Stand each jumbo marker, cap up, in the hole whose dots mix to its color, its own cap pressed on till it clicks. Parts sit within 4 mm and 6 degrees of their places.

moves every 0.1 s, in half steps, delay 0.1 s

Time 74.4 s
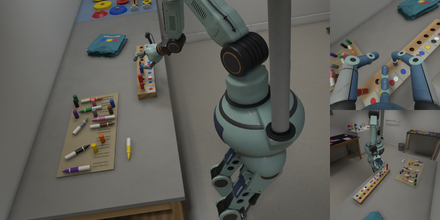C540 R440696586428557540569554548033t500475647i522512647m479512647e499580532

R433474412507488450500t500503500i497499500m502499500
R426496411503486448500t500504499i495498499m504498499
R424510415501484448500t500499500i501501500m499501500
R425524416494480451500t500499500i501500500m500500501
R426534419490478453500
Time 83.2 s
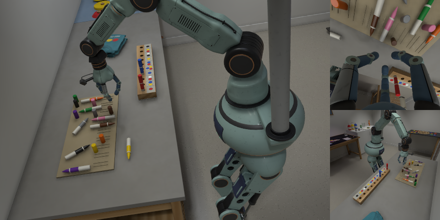C540 R409704523505600499500501600034t500475647i522513647m478513647e473590501

R454514387499496502500
R454518387499496502500
R454518387499496502500
R456518391499496502500
R453518389499496502500
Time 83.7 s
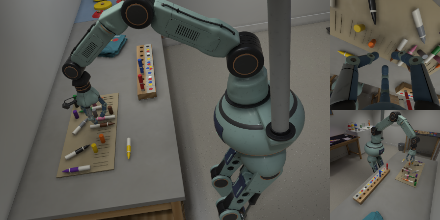C540 R396709492504600499496501600034t500475647i522513647m478513647e465597486

R454522390499496502500
R454524390499496502500
R455526388500496503500
R456528391499496504500
R461534405499496504500
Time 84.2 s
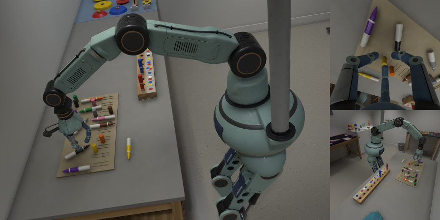C540 R384715463503600500493501600034t500475647i522513647m478513647e459613471

R468538422499496502500
R482538457
R493536482500498500500
R498522499
hold
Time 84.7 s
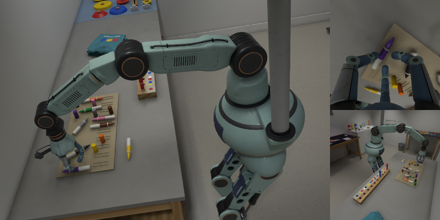C540 R379724452503600500490500600034t500475647i522513647m478513647e456627465

hold
hold
hold
R499510502500502503500
R496520502
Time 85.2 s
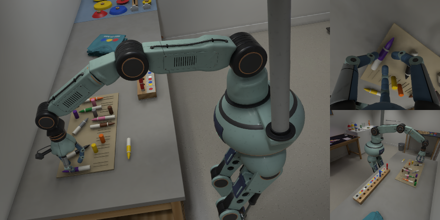C540 R379725452501600500491500600034t500475647i522513647m478513647e456627465

R499522502
R499518502
R500510500
R500506500
hold
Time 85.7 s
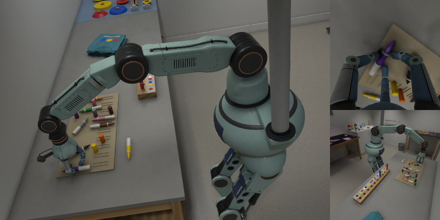C540 R379729452501600500491500600034t500475647i522513647m478513647e456630465

hold
Rt500505500i495497500m504497500
hold
Rt500506500i495497500m504497500
Rt500503500i495497500m505497500
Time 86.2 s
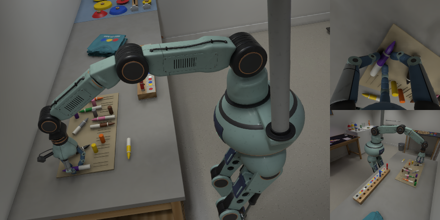C540 R379729452501600500491500600026t500479647i518511647m481511647e456630465

Rt500500499i499499500m505497500
Rt500503498i497498498m503498498
Rt500507497i493495496m506496496
Rt500511496i489493494m509494494
Rt500512496i490493495
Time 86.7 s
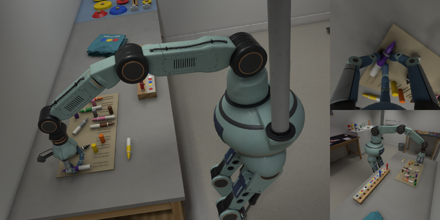C540 R379729452501600500491500600018t500480647i513509645m487509645e456630465

Rt500511496i492493495m507494496
R500502500
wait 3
Rt500509496i497495498m503495498
Rt500503498i503498500m497498500
Rt500497499i510502502m490502502
Rt500494500i512503503m488504503
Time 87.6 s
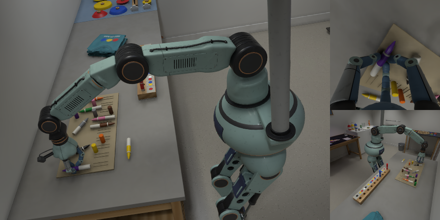C540 R379729452501600500491500600016t500480647i510509644m489509644e456630465

Ri513504503m488504503
Ri508503502
Ri503501500m498501500
hold
R500494500i499500500
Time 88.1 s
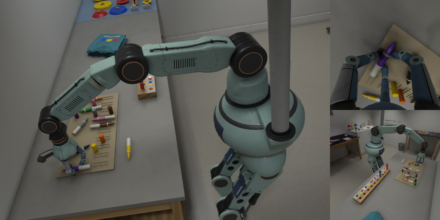C540 R379729452501600500491500600036t500474647i523513647m477513646e456630465

R500484500i499500500
R500478500
R500476500
R500480500
R500490500
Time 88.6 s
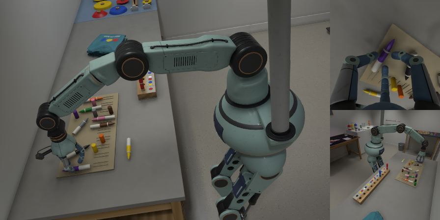C540 R379724452501600500491500600035t500474647i522513647m478513646e456626466

hold
hold
R499502502
R499506504501500498500
R501508506
R500510503
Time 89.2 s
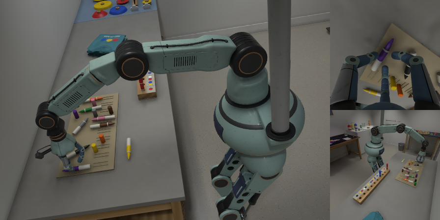C540 R379725453502600500491500600035t500474647i522513647m478513646e456627466

R499510502
R500512500
R500512500
R500512500
R500512500
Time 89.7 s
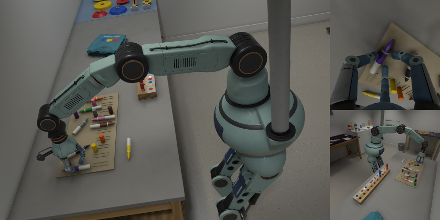C540 R378728453502600500491500600035t500474647i522513647m478513646e456630466

R500510500t500506500i496497500m504498500
R500506500
R500504500t500506500i496498500
R500504500t500506500i496498500m504498500
R500500500t500500499i499500500m504497500
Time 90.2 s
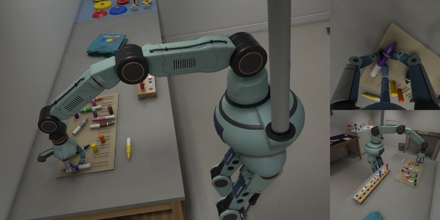C540 R378729453502600500491500600026t500480647i519511647m481512647e455631466

Rt500500499
Ri501500500m504496500
Ri499499500m500499500
Rt500505498i495497498m503498498
hold
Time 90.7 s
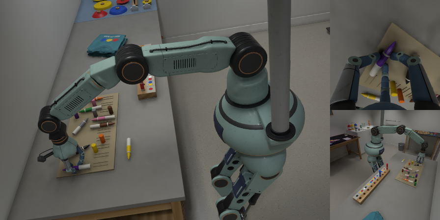C540 R379729453502600500491500600024t500479647i517510647m484510647e455631466

Ri496497498m504497498
Rt500508497i494495497m507494496
Rt500510496i492493496m510492495
Rm508493495
Ri493494496m507494496
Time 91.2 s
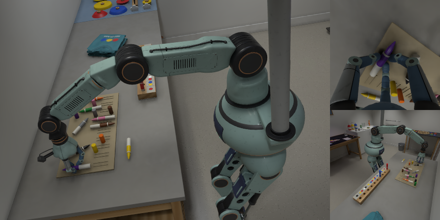C540 R378729453502600500491500600015t500480646i511509644m491509644e455631466

Ri496495497m504494497
Rt500510496i498495498m502494498
hold
hold
R498484503t500511496i500494499m500493499
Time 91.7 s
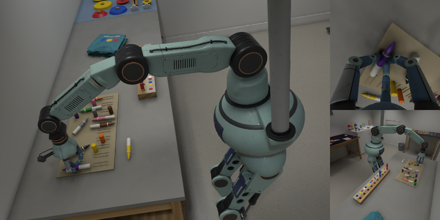C540 R378729453502600500491500600013t500480646i509508643m492509643e455631466

R496466509499500502500
R495450534495498506500
R498446560490498510500
R505446588485498514500t500510495i497495497m503495497
R515452605485498517500
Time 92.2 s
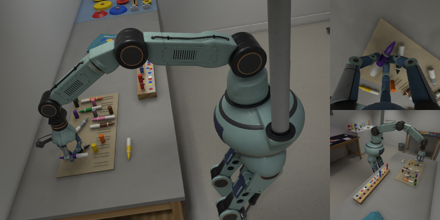C540 R378717465494600494490506599013t500480647i509508643m492508644e458614474

R521458614485498517500
R525464615488498516500
R530468616490498517500
R532470615490500517500
R532474615491500519500
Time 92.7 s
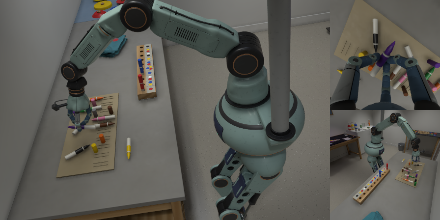C540 R385707496478596482487515598012t500480646i508508643m493508643e467595493

R534476616494500518500
R535476615494502518500t500510496i499495499m501494498
R537478616494502518500
R539482613496502519500
R539482613495502521500
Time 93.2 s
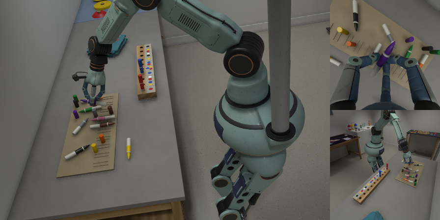C540 R394701527461589478485518597013t500480646i508508643m493508643e477588510

R541482614495502521500
R542484612496502522500
R543486611497502525500
R545488612497504528500
R545488612497504528500
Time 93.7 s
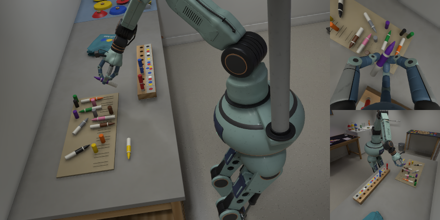C540 R406696557441577476484518597013t500480646i508508643m493508643e487588528

R546490613498504530500
R547492611499504532500
R549494613501506533500
R549496613501508536500
R551500609501508536500i499494498m500493499
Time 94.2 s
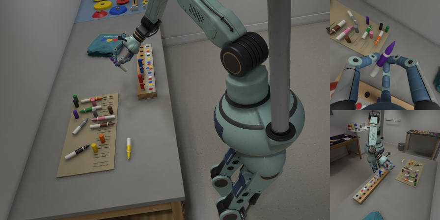C540 R419693588420556479483513598013t500480646i508508643m493508643e498597546

R554504609501508536500
R554508606503508537500
R558516604505508538500i498495499m503495498
R560526598505510538500
R552544578503510537500
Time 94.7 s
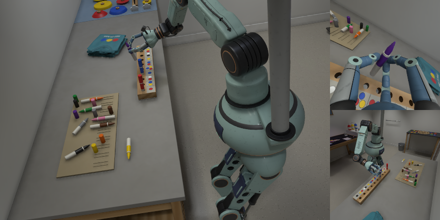C540 R434696616405526486487505599013t500479647i508508643m493508643e510619565

R539558551503508537500
R522556524503506530500
R510544507502506521500
R500524500
hold
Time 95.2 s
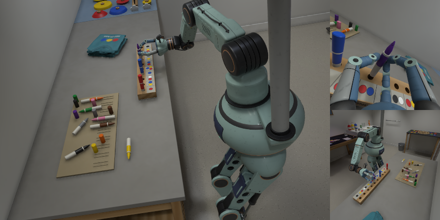C540 R440707623400504491491501600013t500479647i508508643m493508643e515641570

hold
hold
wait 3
R503502500499500502500
R506506499499500504500
R506510499501500506500
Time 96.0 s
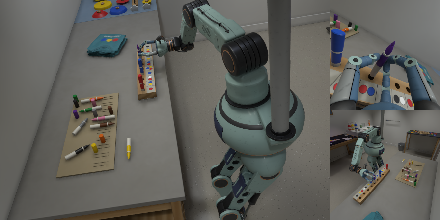C540 R440707623400504492492501600013t500479647i508508643m493508643e515642570

R503510500
R500508500
R499506502
R497506500
R497506500
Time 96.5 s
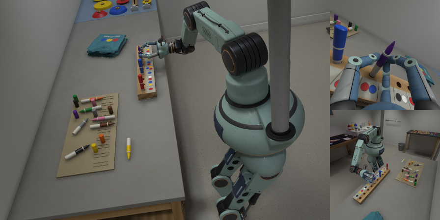C540 R440709623400502492492500600013t500479647i508508643m493508643e515645570

R498506499
R500508500
R502510501
R502510501
R500508500
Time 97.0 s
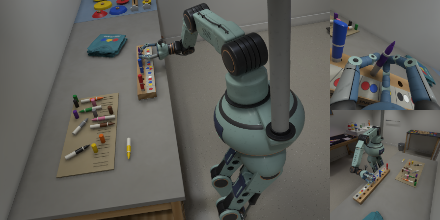C540 R440712623400502492492500600013t500479647i508508643m493508643e516648570

R498508499500500497500
R500510500501500488500
R500508500501500481500
R500508500502500477500
R501510498503500475500
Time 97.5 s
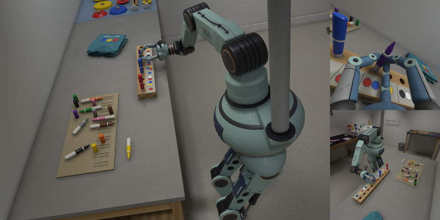C540 R440714623401511492492501600013t500479647i508508643m492508643e515643570

R500508500503500475500
R500508500502498477500
R500506500501498486500
hold
hold
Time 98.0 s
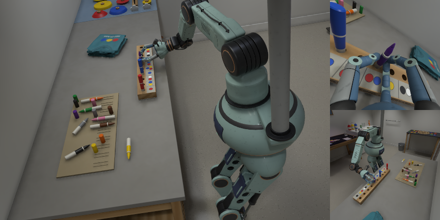C540 R440717623404528491491500600012t500480647i508508643m493508643e514637569

R500498500t500508497i498496498m501496499
Rt500503499i499499499m500499499
R500498500t500499500i501501500m499501500
R500498500t500497500i503501500m497502500
R500496500t500495499i505502500m495502500
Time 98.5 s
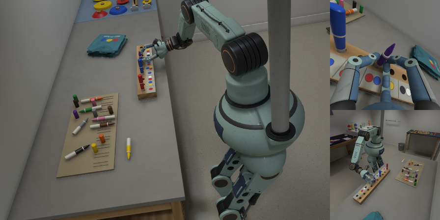C540 R440716623405529491491500600015t500477647i509510643m492509643e514636569

R503492500t500494499i511503502m489504502
R507482500503498500500t500497500i510503503m489503503
R512468501508494499500t500500501i508502503m491502503
R517444497518482499500i505501502
R519422491527470500500t500502500m497500501
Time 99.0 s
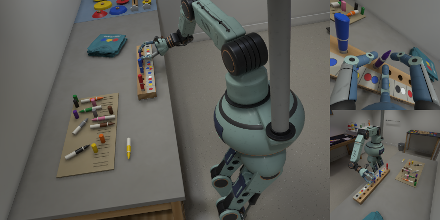C540 R443709623405530488485493599033t500474647i520512646m480512646e515630569

R505420469536460499500
R486426445540454499500
R469448428540452499500
R457466417541450498500
R455484413538450498500
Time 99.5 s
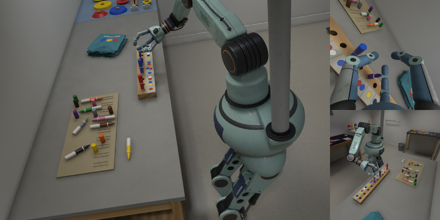C540 R438693607416541464448461576034t500475647i521513647m479512646e511615563

R453492411538450498500
R453500411538450498500
R453504409538450498500
R453508409538450498500
R453510409538450498500
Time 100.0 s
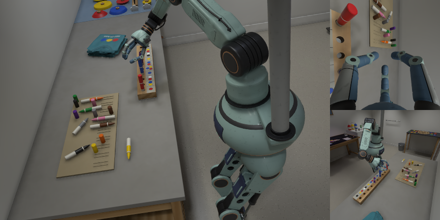C540 R426693582438558448423443527034t500475647i521513647m479512646e498606553

R454514410537450500500
R454516410537450500500
R456518408539448501500
R457520409539450501500
R459522411537450500500
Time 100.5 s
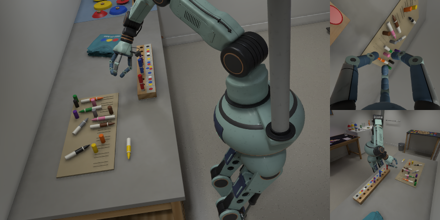C540 R414699558463578449424443469034t500475647i521513647m479512646e485600537

R462524410537450500500
R461526407538450503500
R462526406538450503500
R464530407538448503500
R467532409536448504500
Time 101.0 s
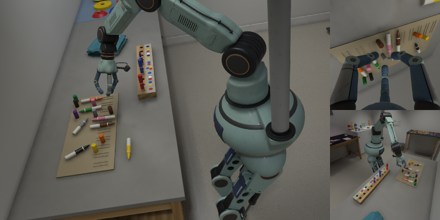C540 R404707533483593467452463421034t500475647i521513647m479512646e474597518

R473536408535450503500
R479538410534450505500
R487546416535448506500
R497550429534450505500
R503548455526460504500
